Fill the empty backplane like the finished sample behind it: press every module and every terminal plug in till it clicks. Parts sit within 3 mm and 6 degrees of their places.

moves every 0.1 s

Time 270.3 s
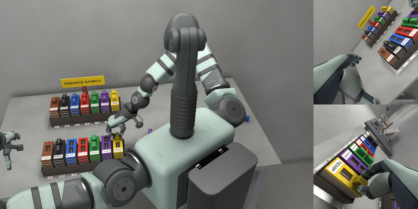C540 R460729475497600498400497496013t511525604i519550605m506551604r491536547e535637503 L382699425500600500514500401081t513527593i518395593m504394595r489394591e410656341

R503500500t500501500i500501500
Rt500499500i500503500m500503500
Rt500494500i499508500m500507500r500499502
R502495499t501492500i500511500m499511500r500499504
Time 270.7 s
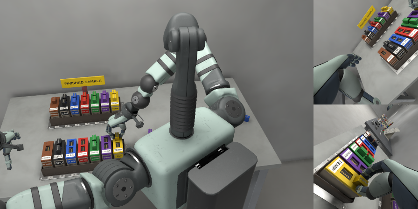C540 R461729475497600498400497496018t511523604i519553605m506555604r491536547e535637504 L382699425500600500514500401081t513527593i518395593m504394595r489394591e410656341

R501476499t502495500i500507500m499507500r500499504
R501460500m499502500r500499505e515478491
R502468500r501499504
Rm500498500r501499504
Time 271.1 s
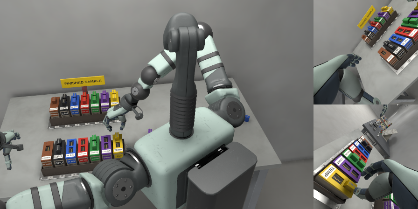C540 R461717475497600498400497496030t512518604i519560605m505561605r491534553e540630501 L382699425500600500514500401081t513527593i518395593m504394595r489394591e410656341

R501499500m500499501
hold
R501500500
hold
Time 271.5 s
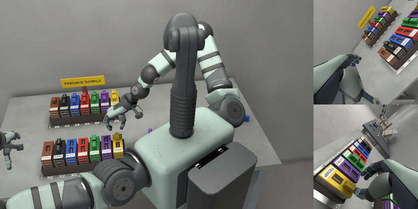C540 R461717475497600498400497496029t512518604i519560605m505560605r492534555e540630501 L382699426500600500514500401081t513527593i518395593m504394595r489394591e410656341

R502499499
R502499499
hold
hold
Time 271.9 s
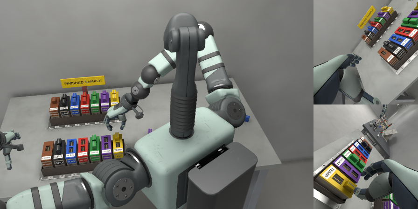C540 R461717475497600498400497496029t512518604i519560605m505560605r492534555e540629501 L382699425500600500514500401081t513527593i518395593m504394595r489394591e410656341

B499501499
B495506490
B487515473
R501499497500500500500 B478526454
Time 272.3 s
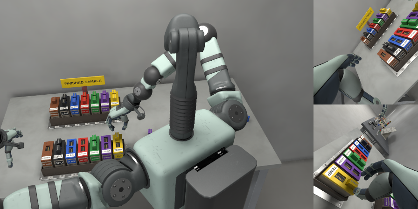C540 R464718474497600498400497501029t512518604i519560605m505560605r492534555e543629497 L383699429500600500509500400081t513527593i518395593m504394595r489394591e408657341

B472534442
B469537438
B471535441
B477528452
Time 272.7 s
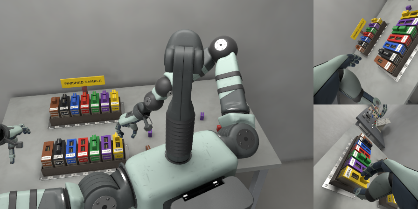C540 R474717463497600499402497518029t512518604i519560605m505560605r492534555e555629474 L386699432500600501492501400081t513527593i518395593m504394595r489394591e396657344

B486518469
hold
hold
hold
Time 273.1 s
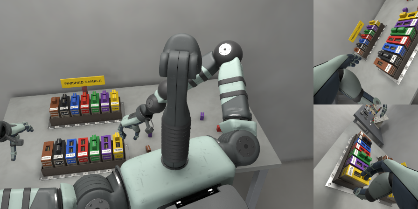C540 R475717463497600499403497522029t512518604i519560605m505560605r492534555e559630467 L386699435500600500488500401081t513527593i518395593m504394595r489394591e392656346

hold
hold
hold
hold
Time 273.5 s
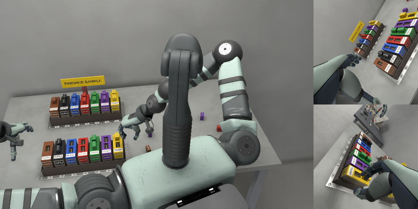C540 R475717462497600499402497522029t512518604i519560605m505560605r492534555e558629467 L386699434500600500488500401081t513527593i518395593m504394595r489394591e392656346

R502500501
hold
hold
R510505499500491500500
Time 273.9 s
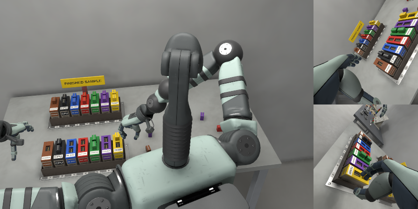C540 R476717462497600499402497521029t512518604i519560605m505560605r492534555e558630467 L386699435500600500488500401081t513527593i518395593m504394595r489394591e392656346

R520512499501481499500
R533521501501471499500
R542527502500463499500
R545529501500458499500
